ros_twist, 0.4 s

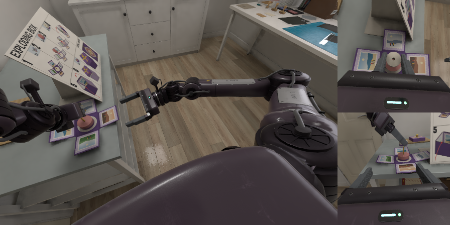R 447 -16 56, 8 99 -14, 100 -8 0, 110. L 506 149 82, 67 -6 -74, -8 -100 0, 34. Base. Camera 119 -34 455, 51 -27 -82, -46 -89 0

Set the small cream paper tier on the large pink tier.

right_twist: {linear: {x: 0.000, y: 0.000, z: 0.000}, angular: {x: 0.00, y: 0.00, z: 0.00}}
right_gripper: {position: 0.110}
left_twist: {linear: {x: 0.000, y: -0.005, z: -0.009}, angular: {x: 0.00, y: 0.00, z: 0.00}}
left_gripper: {position: 0.032}
cmd_vel: {linear: {x: 0.000, y: 0.000}, angular: {z: 0.000}}
